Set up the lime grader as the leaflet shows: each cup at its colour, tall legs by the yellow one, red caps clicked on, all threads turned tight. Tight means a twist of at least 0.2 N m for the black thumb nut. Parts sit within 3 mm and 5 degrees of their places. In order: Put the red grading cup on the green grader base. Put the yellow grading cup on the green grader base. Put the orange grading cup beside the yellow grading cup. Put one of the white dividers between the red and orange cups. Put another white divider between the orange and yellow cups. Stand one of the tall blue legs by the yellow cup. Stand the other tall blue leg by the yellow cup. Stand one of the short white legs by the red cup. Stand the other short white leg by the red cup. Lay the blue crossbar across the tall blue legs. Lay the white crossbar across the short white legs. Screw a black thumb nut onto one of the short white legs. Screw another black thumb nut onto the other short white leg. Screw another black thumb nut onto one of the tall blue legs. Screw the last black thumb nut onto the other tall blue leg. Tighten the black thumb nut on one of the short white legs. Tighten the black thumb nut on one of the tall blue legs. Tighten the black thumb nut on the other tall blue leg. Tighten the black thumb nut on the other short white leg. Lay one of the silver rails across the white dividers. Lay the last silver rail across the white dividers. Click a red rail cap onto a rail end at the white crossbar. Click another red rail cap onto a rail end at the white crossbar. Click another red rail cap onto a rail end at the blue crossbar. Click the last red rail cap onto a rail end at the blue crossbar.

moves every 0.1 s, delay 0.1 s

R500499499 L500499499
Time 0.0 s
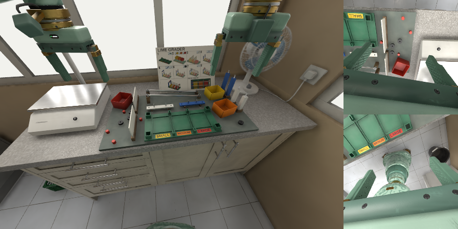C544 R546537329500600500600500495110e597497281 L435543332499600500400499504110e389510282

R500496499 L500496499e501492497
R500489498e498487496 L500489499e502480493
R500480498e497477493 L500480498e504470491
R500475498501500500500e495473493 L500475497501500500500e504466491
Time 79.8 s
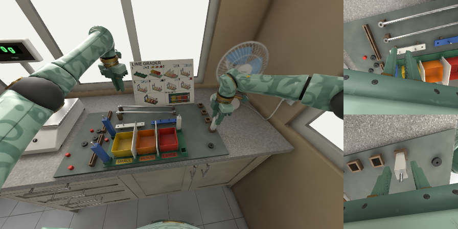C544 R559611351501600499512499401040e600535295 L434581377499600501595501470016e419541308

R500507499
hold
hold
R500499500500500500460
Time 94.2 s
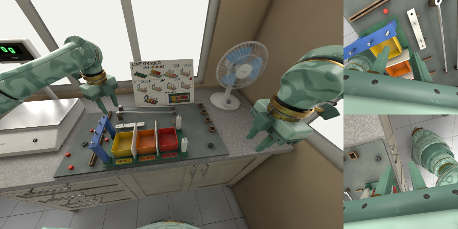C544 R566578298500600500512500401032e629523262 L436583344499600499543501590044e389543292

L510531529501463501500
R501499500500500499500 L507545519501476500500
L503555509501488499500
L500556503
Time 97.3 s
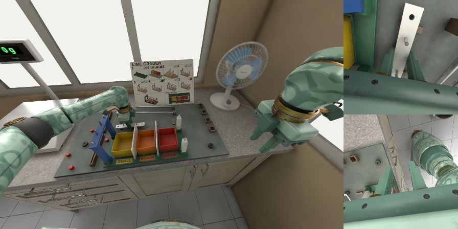C544 R568579297501600499512499401032e630523261 L440628357499600500487500599025e403564297

L500460499
L500446499500501500500
L502439499500502500500
L511443496499507500500
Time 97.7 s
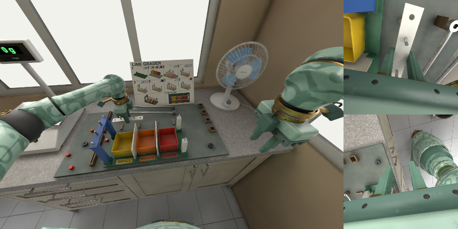C544 R568579297501600499512499401032e630523261 L440612357499600501487499599025e400556298

L524456491499515500500
L541474485499526501500
L555488480500535500500
L561497478500539500500
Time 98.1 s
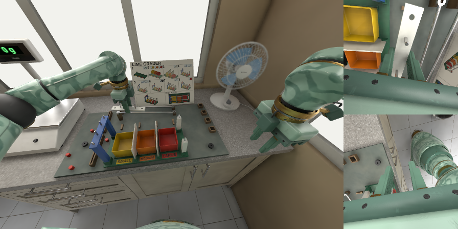C544 R568579297501600499512499401032e630523261 L450594354499600500509500600025e403547301

L562499477500540500500
L563499477499540500500
L564499477500540499500
L563499478500539499500
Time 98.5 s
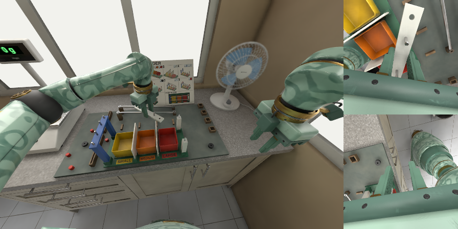C544 R568579297501600499512499401032e630523261 L477593345498600500563501578025e417549307

L561499478500539499500
L556500480500536499500
L546501483501529499500
L531504489501519499500e528511499
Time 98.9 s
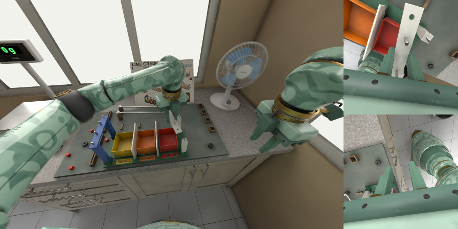C544 R568579297501600499512499401032e629523261 L502593336499600500595501532025e437551310

L515507494500510500500
L505506498
hold
hold
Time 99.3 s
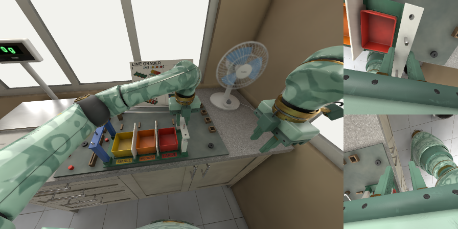C544 R568578297501600499512499401032e629523261 L511595333499600500599501513025e445554309

hold
hold
L499500499
hold
L499499499
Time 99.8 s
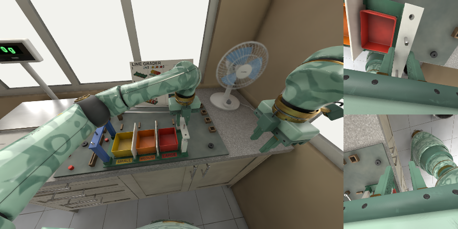C544 R568578297501600499512499401032e629523261 L511595333499600500599501514025e445555309

hold
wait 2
L500501500
L501503500500500499500
L501506500
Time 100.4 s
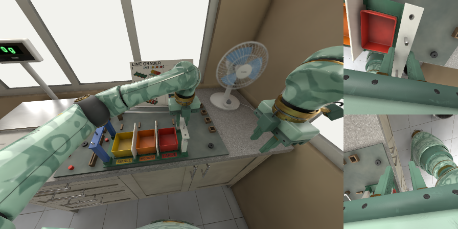C544 R568578297501600499512499401032e629523261 L511596333499600500599501514025e445555309

L500509500
L500510499
L500510499
L500510500
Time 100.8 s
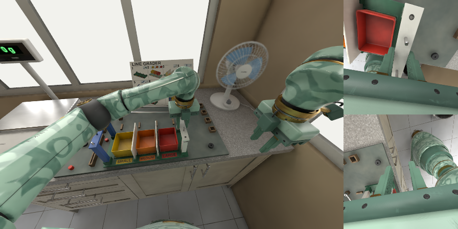C544 R568578297501600499512499401032e629523261 L511600333500600500599500514025e445558309

L500509500
hold
L500501499
hold
hold
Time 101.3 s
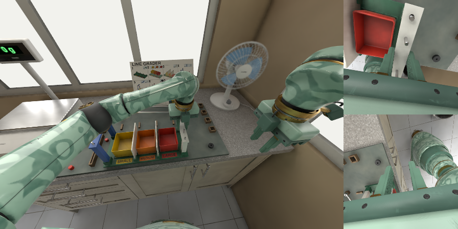C544 R568578297501600499512499401032e630523261 L511603333500600500599500514025e445560308

L500501499500500500513
hold
hold
hold
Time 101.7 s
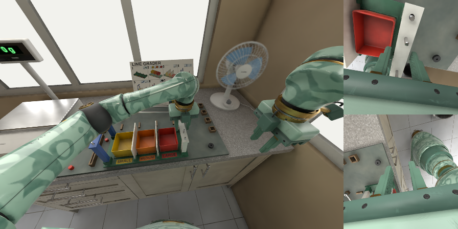C544 R568578297501600499512499401032e629523261 L511603333499600500599501514038e445560308

R498503502500497500506 L499494500
R496509506500493500500 L499483500
R492520513500486500500 L494474499
R487531520500478500500 L484470498
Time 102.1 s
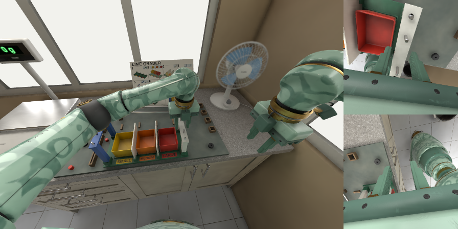C544 R567581299501600499519499402038e629523262 L511598333500600500599500514038e445558309

R483540526500472500500 L467473497
R481545530500469501500 L449479496e452488499
R480548532501467501500 L436484494e441492493
R480548531501467501500 L433487493e440492488
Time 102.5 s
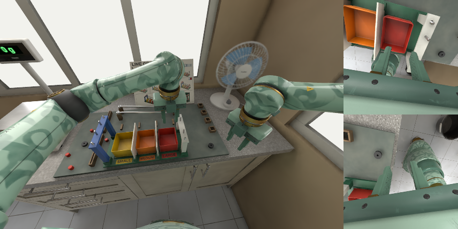C544 R560599310501600498557498418038e622527274 L495588332500600501599500514038e432551310

R481546529501468501500 L433486493e439491482
R483542527501470501500 L433486493e443491478
R486533522501476500500 L434486493e447491474
R490522515501484500500 L437487493500501502500
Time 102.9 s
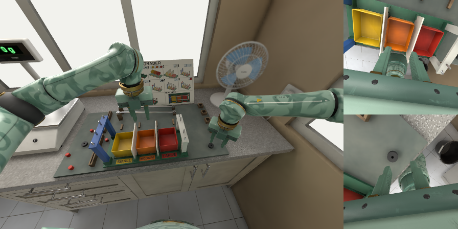C544 R553618322501600498587498451038e611535287 L467582329501600501599499514038e406548302

R495512508501491501500 L448489494
R499505503 L465493496499500501500
L480496498
R500499500501500500500 L491498499
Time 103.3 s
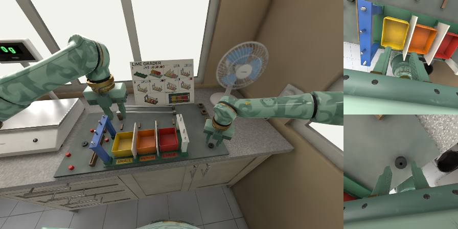C544 R551622326501600499592499462038e607539291 L448578327500600501599500514038e390545292

hold
hold
hold
R501507500
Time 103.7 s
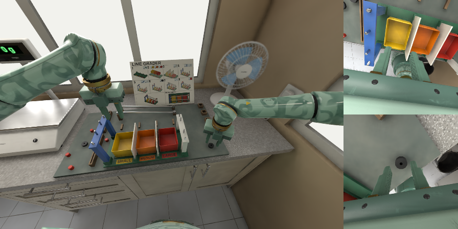C544 R551622326501600500592499462038e607538291 L447578327499600500599501514038e388544291

R501515500
R500517499
R500514499
R500507499
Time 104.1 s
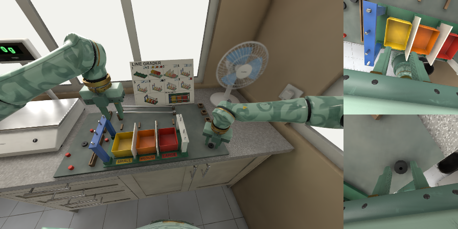C544 R551628325501600499592499462038e606541291 L447578327499600500599501514038e388544291

R500502499
hold
R500500500500500500462
hold
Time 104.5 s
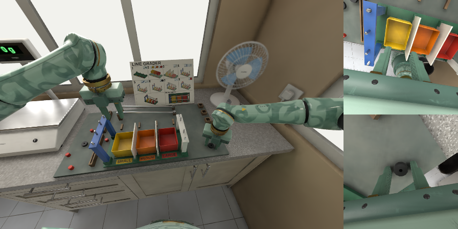C544 R551629325501600500592499462038e606542291 L447578327499600500599501514038e388544291

hold
hold
R500499499
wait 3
R500490500
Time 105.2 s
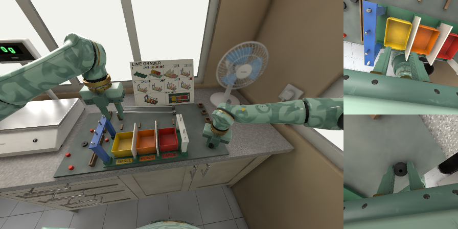C544 R551629325501600500592499462026e606542291 L447578327499600500599501514038e388544291

R497479499500498500500
R487467496500491500500
R475459493500483500500
R466455490500477500500
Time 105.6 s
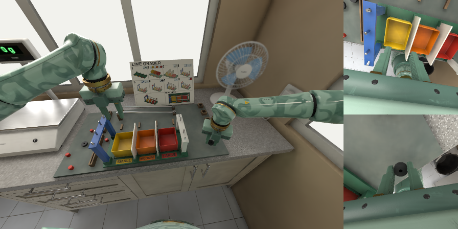C544 R548619325501600500595499470026e605538291 L447578327499600500599501514038e388544291

R460453488499474500500
R459453488499472499500
R459454488500472500500
R461458489500474500500
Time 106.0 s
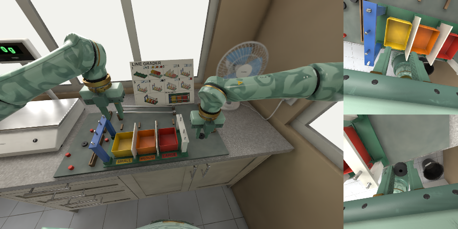C544 R531599320502600500600498508026e596525295 L447578327499600500599501514038e388544291

R466466490499477500500
R473484492499482500500
R481502494500487501500
R489514497500493501500
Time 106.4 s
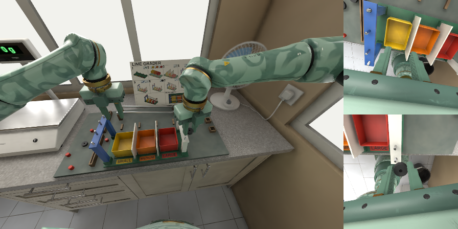C544 R518588317502600500592499538026e585517298 L447578327499600500599501514038e389544291

R496516499500497500500
R500510500
hold
R500500499
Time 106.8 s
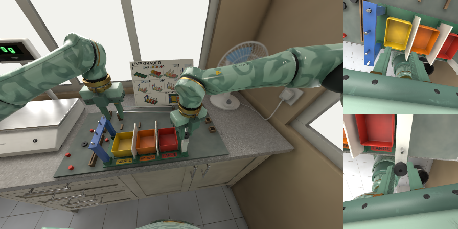C544 R516594316501600500591499542026e582520299 L447578327499600500599501514038e388544291

hold
hold
R500501500
R500503500501500501500
R500505500
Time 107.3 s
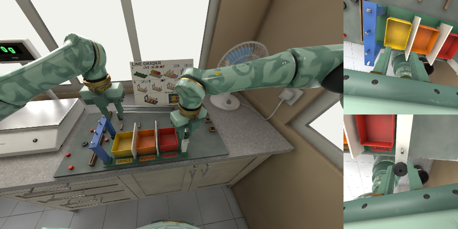C544 R516594317501600500591499542026e582520299 L447578327499600500599501514038e388544291

R500507500
R500508499
R500507499
R500504499
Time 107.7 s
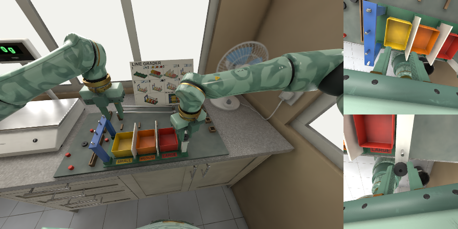C544 R516597316501600501591499542026e583522300 L447578327499600500599501514038e388544291

hold
hold
R500503500499517500500
R500503500499535500500
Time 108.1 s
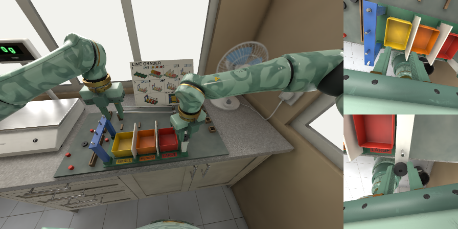C544 R516597317501600501592499540026e582522300 L447578327499600500599501514038e388544291

R500503500500549500500
R500503499499556500500
R500502499499559500500
R500502500499560500500
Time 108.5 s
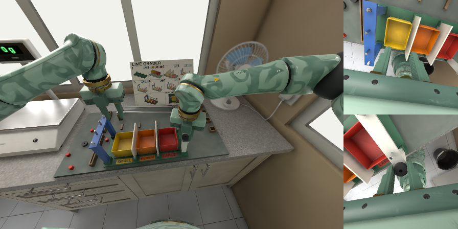C544 R515597317501600500595499469026e583524301 L447578327499600500599501514038e388544291

R501502500499560500500
R501502499499561500500
R500502499500561500500e505516501
R500502499499561500500
